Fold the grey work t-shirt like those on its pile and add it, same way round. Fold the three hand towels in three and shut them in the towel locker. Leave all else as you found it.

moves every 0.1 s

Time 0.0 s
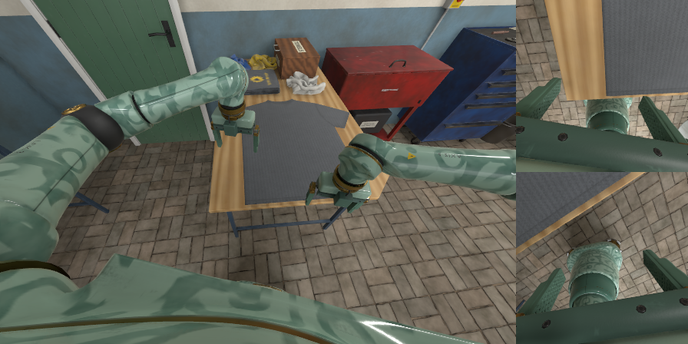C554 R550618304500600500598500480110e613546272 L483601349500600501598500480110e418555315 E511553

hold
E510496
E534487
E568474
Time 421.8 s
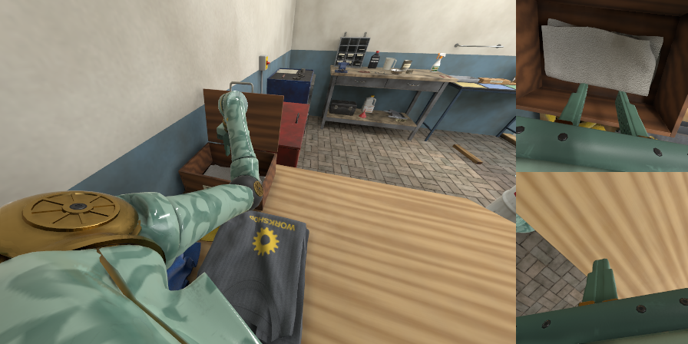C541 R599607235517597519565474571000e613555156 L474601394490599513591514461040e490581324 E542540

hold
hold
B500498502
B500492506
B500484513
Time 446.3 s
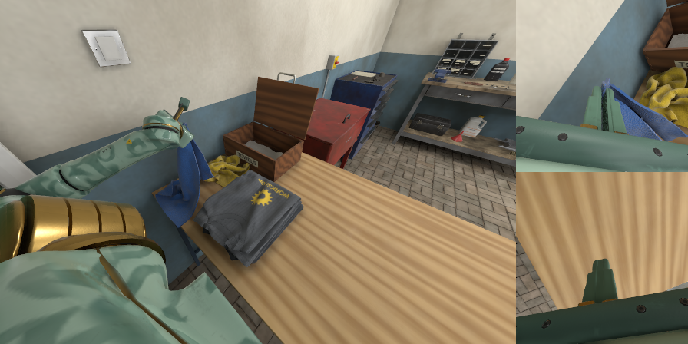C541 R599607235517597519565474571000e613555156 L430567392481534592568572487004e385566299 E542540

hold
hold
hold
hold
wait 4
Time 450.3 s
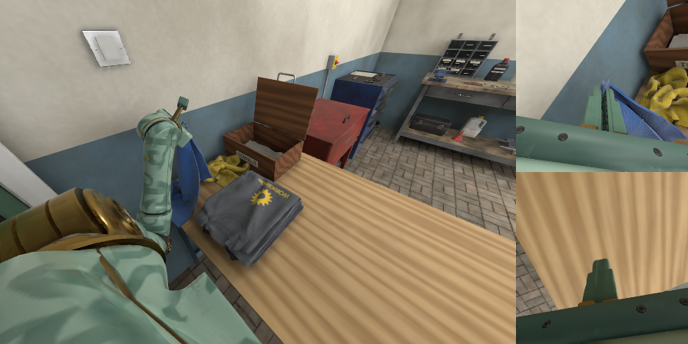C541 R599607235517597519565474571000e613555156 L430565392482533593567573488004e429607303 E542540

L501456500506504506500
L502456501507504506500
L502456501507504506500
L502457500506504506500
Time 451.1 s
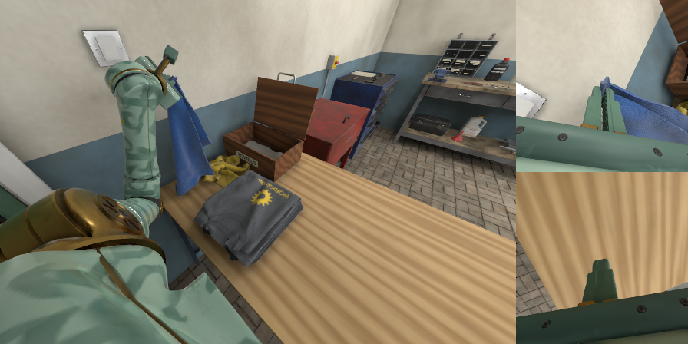C541 R599607235517597519565474571000e613555156 L432529393489513599553585495004e422589321 E542540

L509460501504506508500
L515461502502508511500
L522462504501509512500
L529463505500509512500
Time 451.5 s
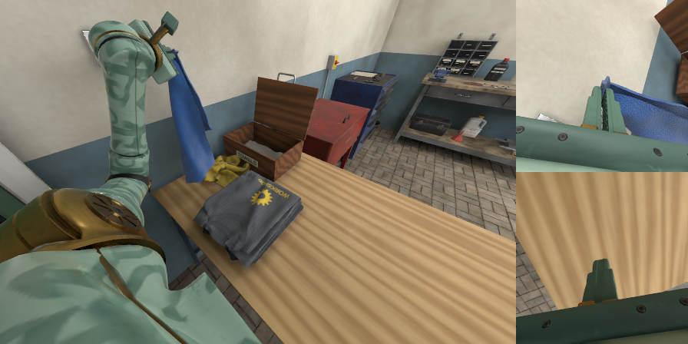C541 R599607235517597519565474571000e613555156 L439512395497508600540591494004e416574328 E542540

L535462505500510512500
L535466505500509511500
L522478503500506507500
hold
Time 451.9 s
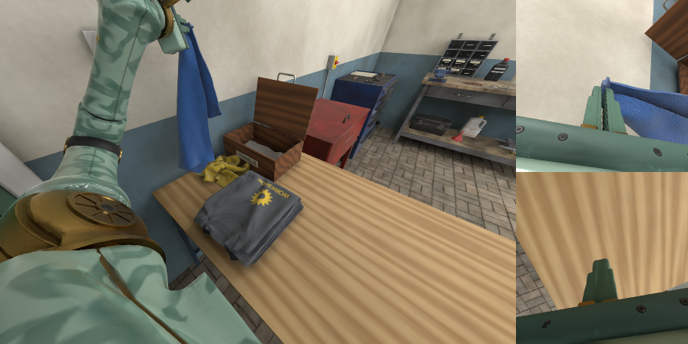C541 R599607235517597519565474571000e613555156 L451499397506509599525596490004e407552330 E542540

hold
hold
hold
hold
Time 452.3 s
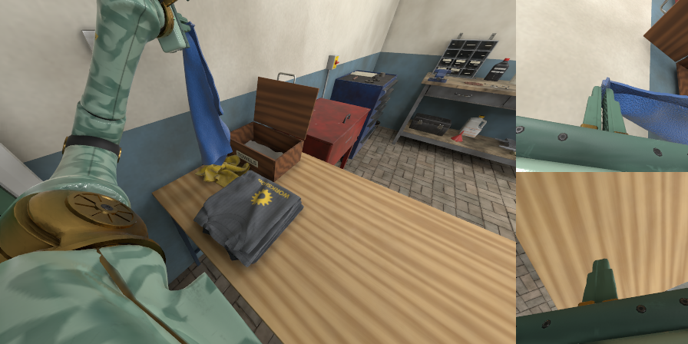C541 R599607235517597519565474571000e613555156 L452499397508509599525596490004e407552330 E542540

hold
hold
hold
hold
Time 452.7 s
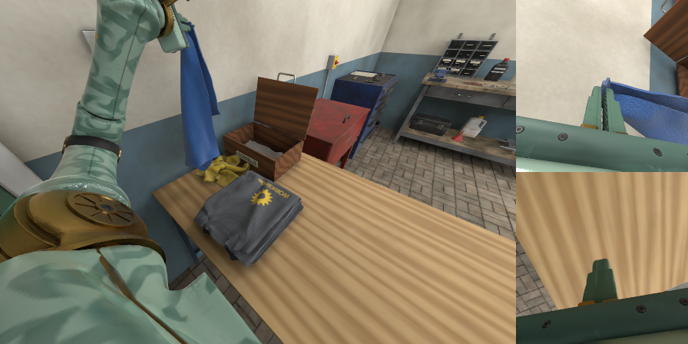C541 R599607235517597519565474571000e613555156 L452499397508509599525596490004e407552330 E542540

hold
hold
hold
hold
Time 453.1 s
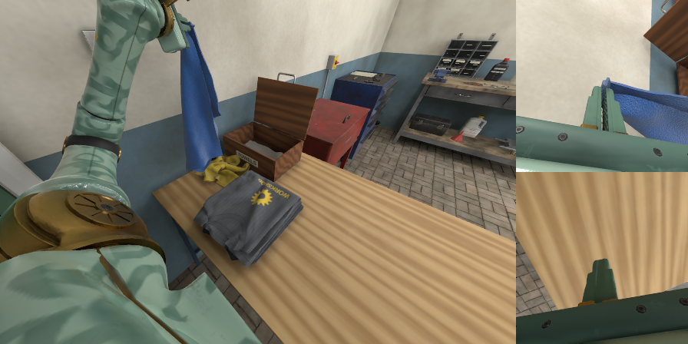C541 R599607235517597519565474571000e613555156 L452499397507509599525596490004e407552330 E542540

hold
hold
hold
hold
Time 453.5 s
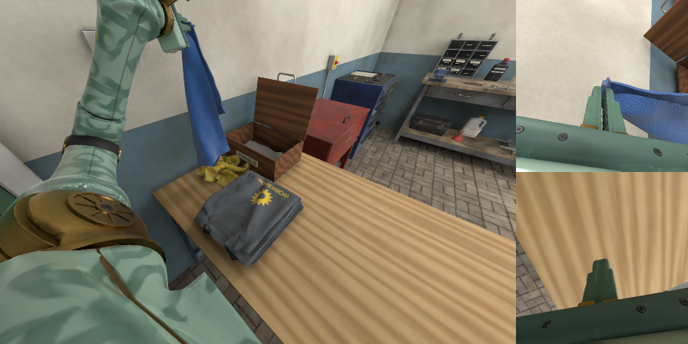C541 R599607235517597519565474571000e613555156 L452499397507509599525596490004e407552330 E542540

hold
hold
hold
hold
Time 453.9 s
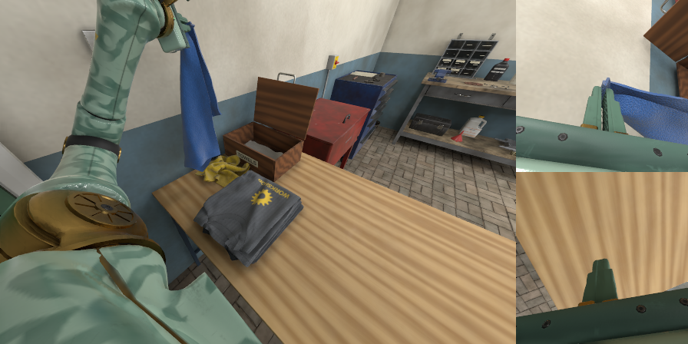C541 R599607235517597519565474571000e613555156 L452499397507509599525596490004e407552330 E542540

hold
hold
hold
hold
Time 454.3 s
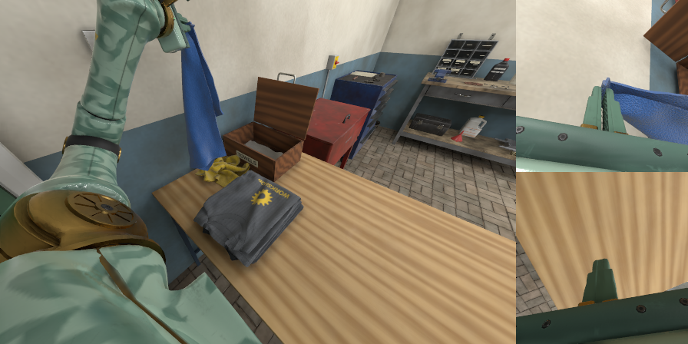C541 R599607235517597519565474571000e613555156 L452499397507509599525596490004e407552330 E542540

hold
hold
hold
hold
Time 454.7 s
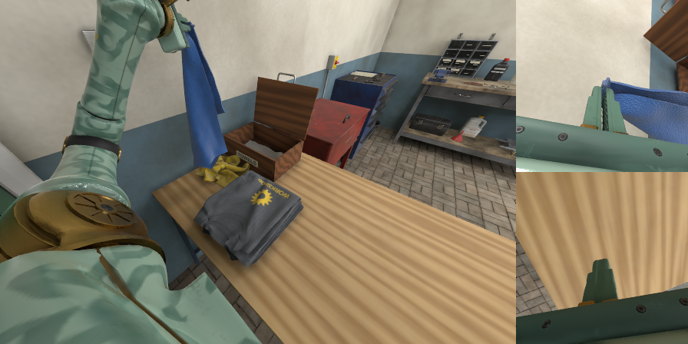C541 R599607235517597519565474571000e613555156 L452499397507509599525596490004e407552330 E542540

hold
hold
hold
hold
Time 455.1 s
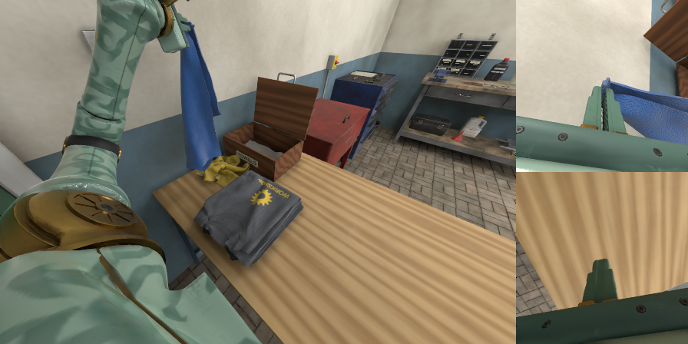C541 R599607235517597519565474571000e613555156 L452499397507509599525596490004e407552330 E542540

hold
hold
hold
hold
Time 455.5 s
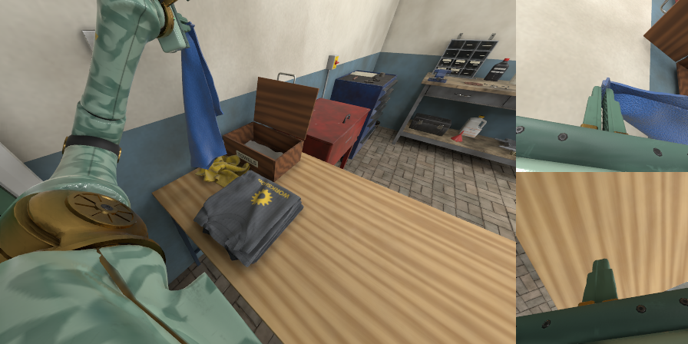C541 R599607235517597519565474571000e613555156 L452499397507509599525596490004e407552330 E542540

hold
hold
hold
hold
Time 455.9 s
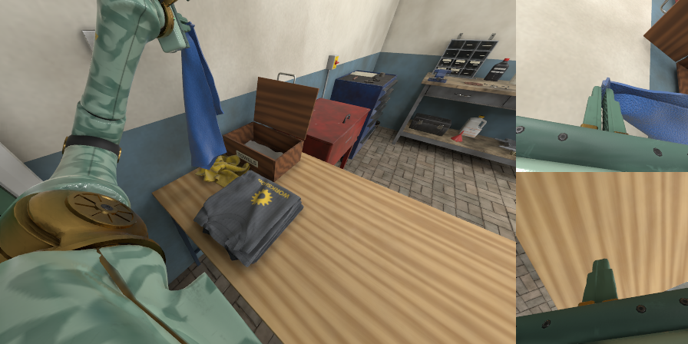C541 R599607235517597519565474571000e613555156 L452499397507509599525596490004e407552330 E542540

hold
hold
hold
hold
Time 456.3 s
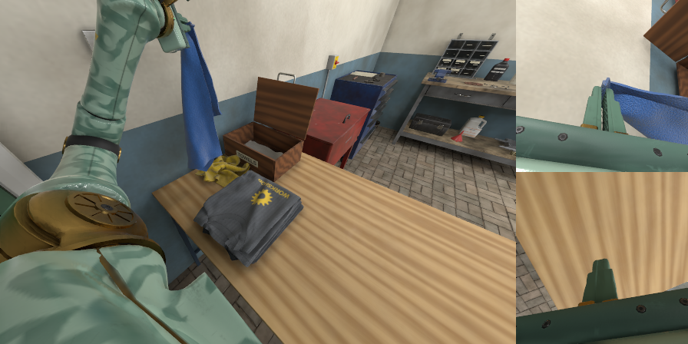C541 R599607235517597519565474571000e613555156 L452499397507509599525596490004e407552330 E542540

hold
hold
hold
hold
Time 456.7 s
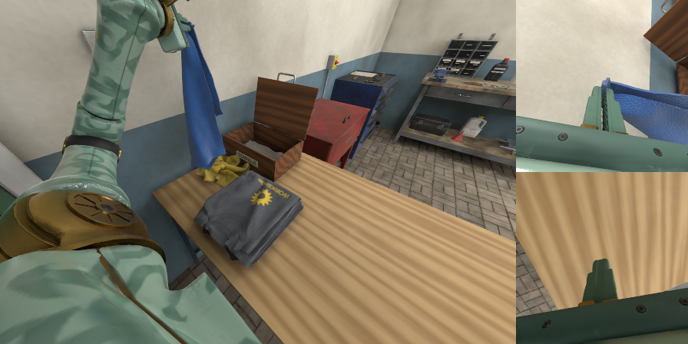C541 R599607235517597519565474571000e613555156 L452499397507509599525596490004e407552330 E542540

hold
hold
hold
hold
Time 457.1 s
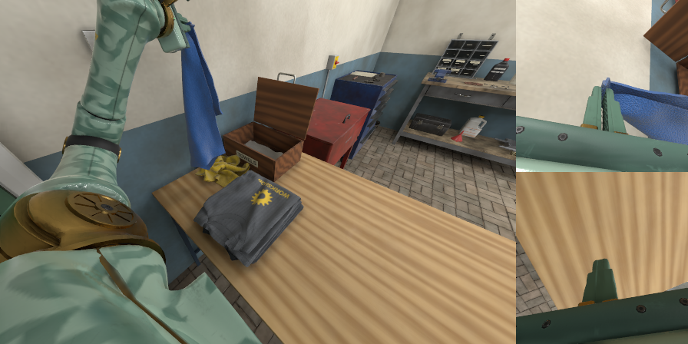C541 R599607235517597519565474571000e613555156 L452499397507509599525596490004e407552330 E542540

hold
hold
hold
hold
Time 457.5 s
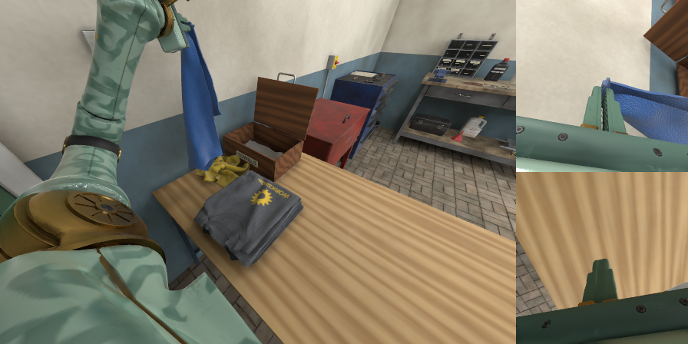C541 R599607235517597519565474571000e613555156 L452499397507509599525596490004e407552330 E542540

hold
hold
hold
hold
